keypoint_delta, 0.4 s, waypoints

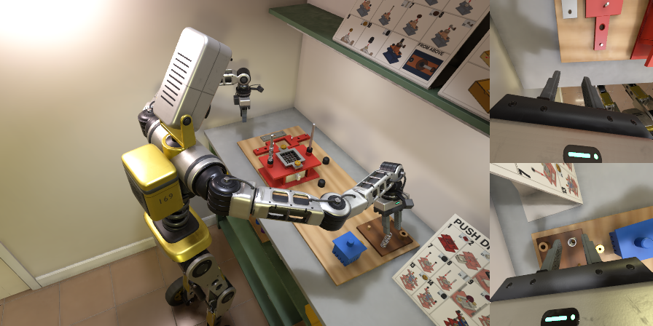R 507 854 629, 17 91 -38, -91 0 -41, 38. L -5 803 1244, 0 100 0, 15 0 -99, 42. Base. Camera 987, 0 66 75, 100 0 0

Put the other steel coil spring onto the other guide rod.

R500541501501499500502500499 L500500500 B500500500
